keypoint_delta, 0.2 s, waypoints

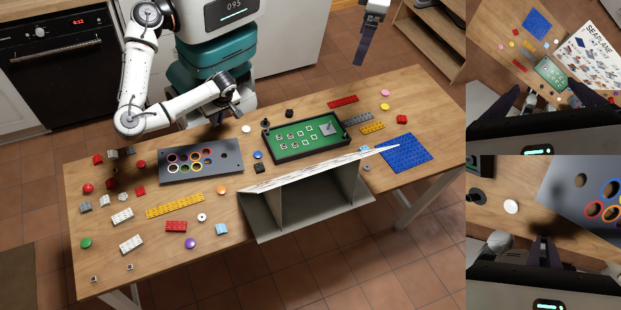R -66 1008 821, -13 97 22, -86 0 -51, 13. L 352 638 792, 0 100 0, -34 0 -94, 128. Base. Camera 1046, -1 83 55, 100 1 0

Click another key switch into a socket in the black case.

R518468497489500493512500506 L500492500530500493469500508 B500500500
